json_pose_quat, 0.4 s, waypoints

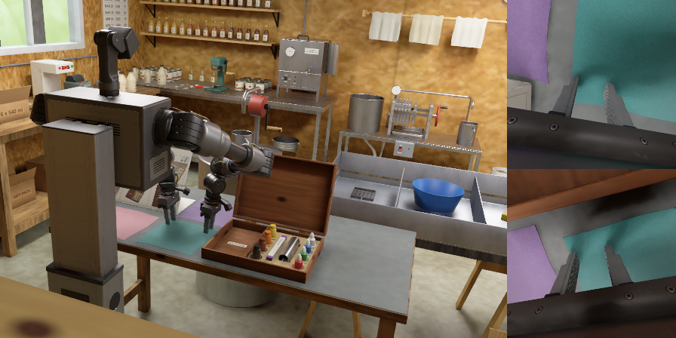R 461 -184 15, 0 10 -99, -100 3 0, 37. L 467 0 15, 0 -11 -99, -100 3 0, 37. Base. Camera -1246 -895 924, 90 28 -32, 31 -95 6
{"right": {"position": [0.461, -0.184, 0.015], "rotation": [0.035, -0.695, 0.718, 0.036], "gripper": 0.037}, "left": {"position": [0.467, 0.000, 0.015], "rotation": [0.037, 0.696, -0.716, 0.037], "gripper": 0.037}, "base": [0.000, 0.000, 0.000]}

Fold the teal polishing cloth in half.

{"right": {"position": [0.461, -0.183, 0.014], "rotation": [0.038, -0.695, 0.717, 0.033], "gripper": 0.034}, "left": {"position": [0.467, 0.000, 0.014], "gripper": 0.034}}
